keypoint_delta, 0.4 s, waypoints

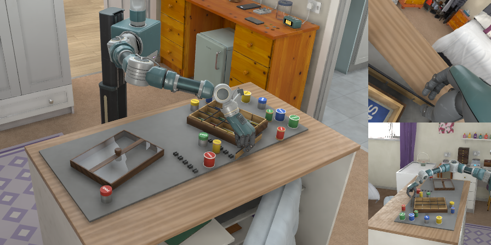R 261 921 1355, 0 100 0, 78 0 -63, 13, tips 15 33 124, 24 61 125, 7 61 125, -10 40 66, -22 39 59. Base. Camera 1913, 2 52 85, 100 -4 0

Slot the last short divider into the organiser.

R500512500504501497497501503t500501500i500500500m500499500r500500500l500500500 B500500500
